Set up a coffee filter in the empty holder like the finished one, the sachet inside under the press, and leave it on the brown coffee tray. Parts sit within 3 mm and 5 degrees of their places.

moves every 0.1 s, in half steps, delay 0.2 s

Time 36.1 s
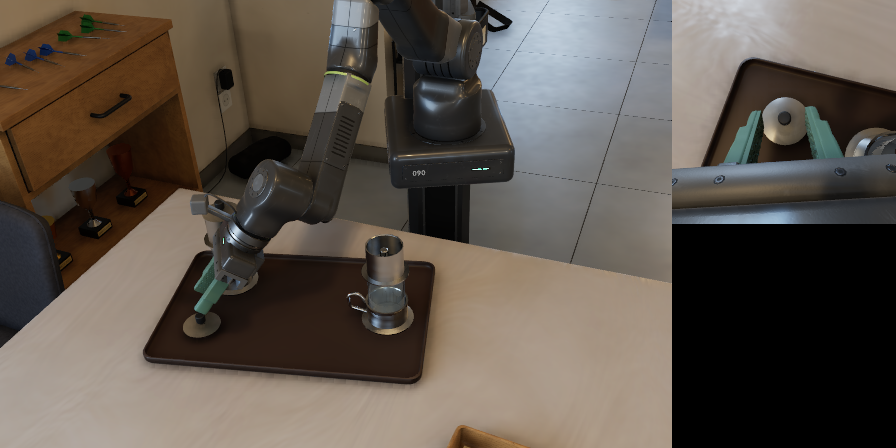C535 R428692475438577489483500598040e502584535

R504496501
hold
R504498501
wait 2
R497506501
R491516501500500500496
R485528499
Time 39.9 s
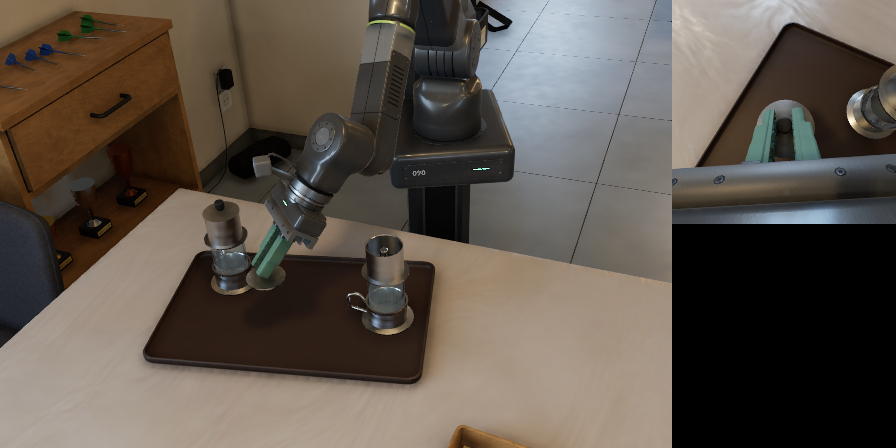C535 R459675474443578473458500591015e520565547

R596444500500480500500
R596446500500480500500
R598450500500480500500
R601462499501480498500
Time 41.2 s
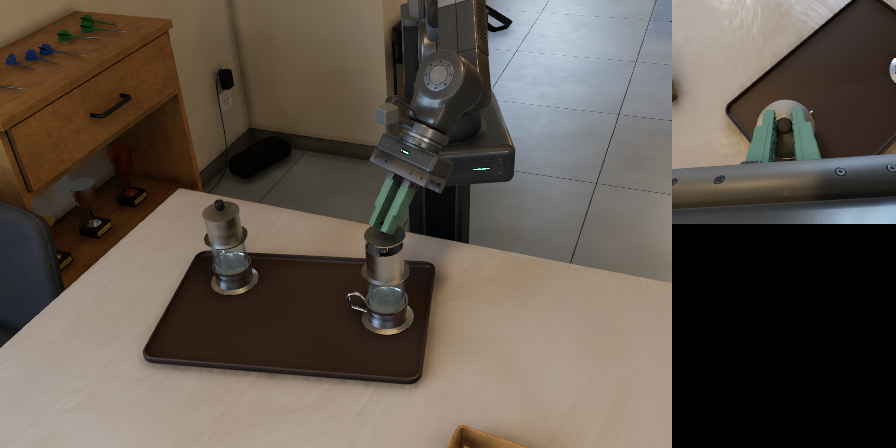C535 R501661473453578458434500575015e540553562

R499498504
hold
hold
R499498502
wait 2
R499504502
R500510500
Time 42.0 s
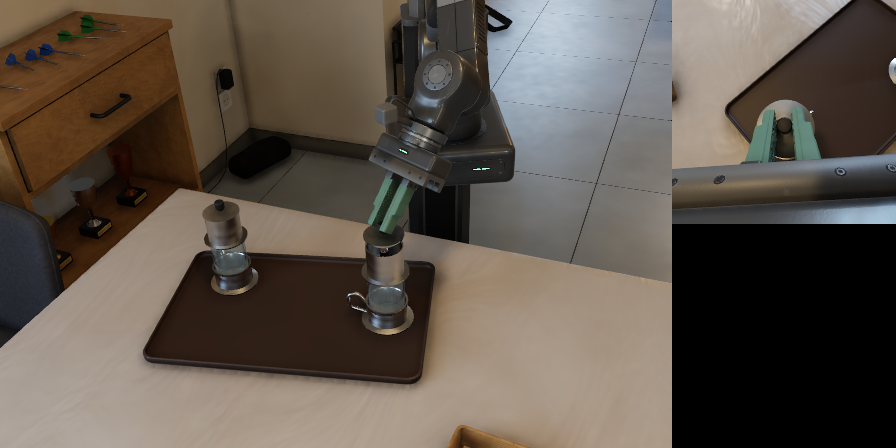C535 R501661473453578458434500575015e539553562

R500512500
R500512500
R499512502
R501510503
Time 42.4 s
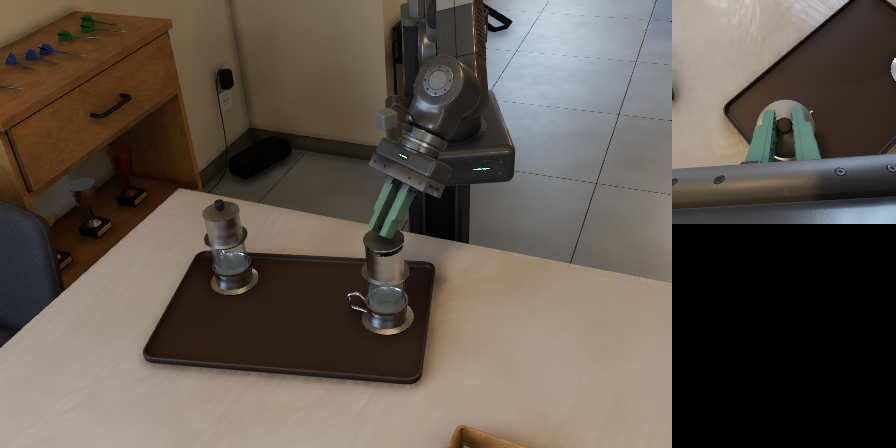C535 R501664473453578458434500575015e539554560

R501506503
R501502503500498500515
hold
hold
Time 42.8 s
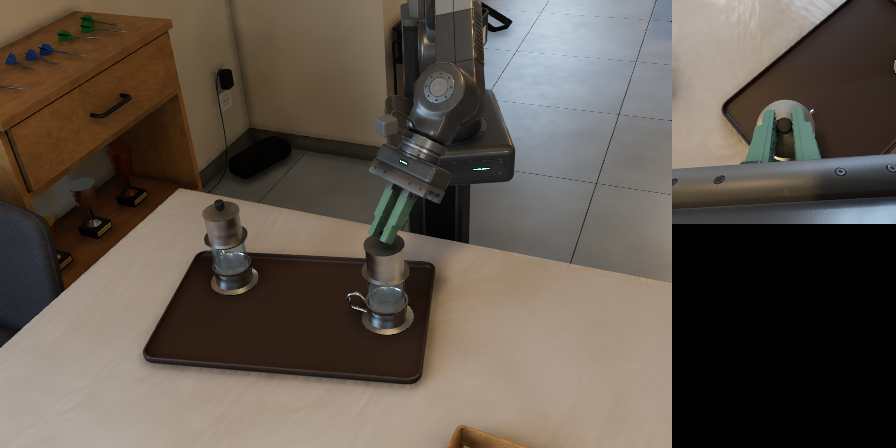C535 R501666473453578458433500575015e539554559

R499498502
hold
hold
hold
hold
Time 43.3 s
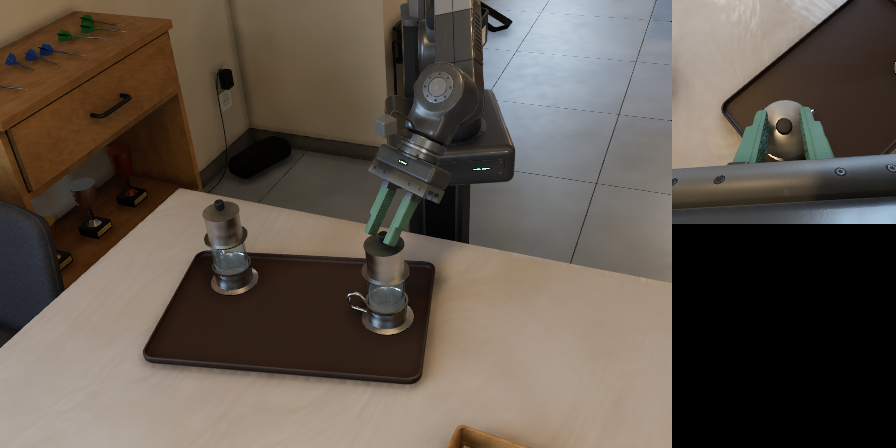C535 R501666473453578458433500574030e538554559

R504480506500500500504
R511460511500500500521
R525442524
R538434536500502500540
R550434544500502500521
R552440545500500500510
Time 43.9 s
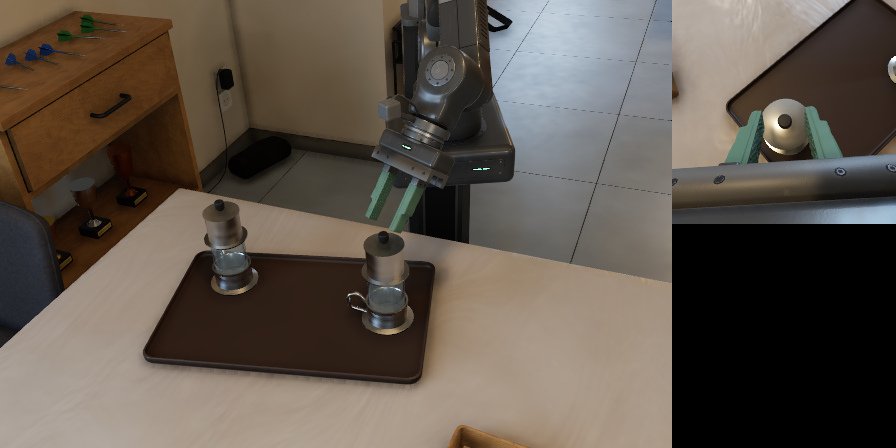C535 R504657476453578458433500574060e542549570

R542454537
R527470525
R512486513
hold
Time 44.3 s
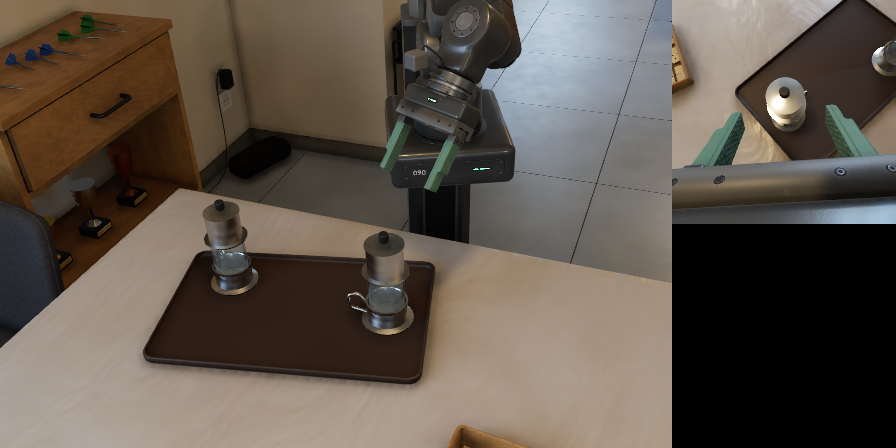C535 R514645485453577458433500575080e545545582

hold
hold
hold
hold
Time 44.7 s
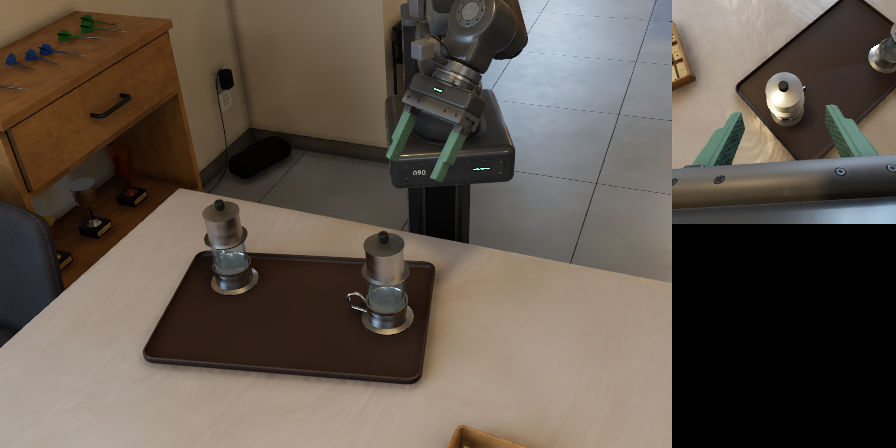C535 R515644486453578458433500575080e545545583

hold
hold
hold
hold
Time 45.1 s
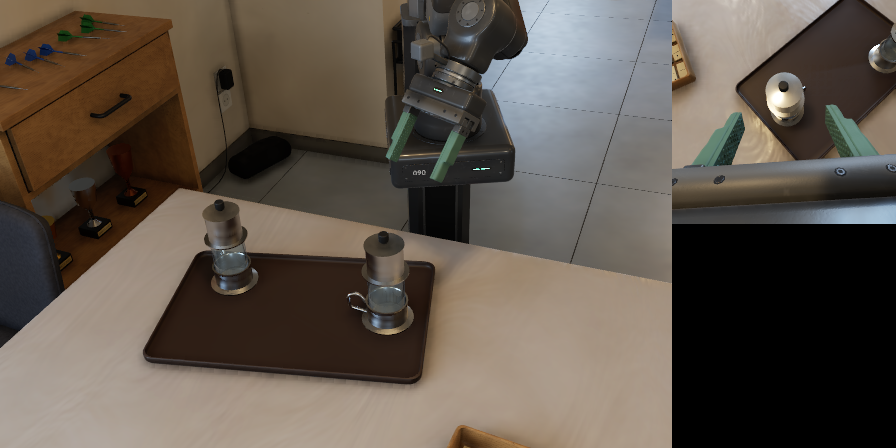C535 R515644486453578458433500575080e545545583

hold
hold
hold
hold
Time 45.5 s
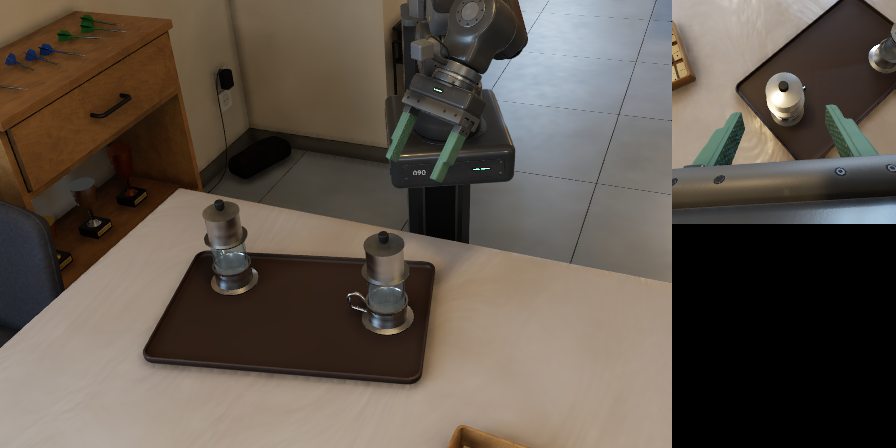C535 R515644486453578458433500575080e545545583

done
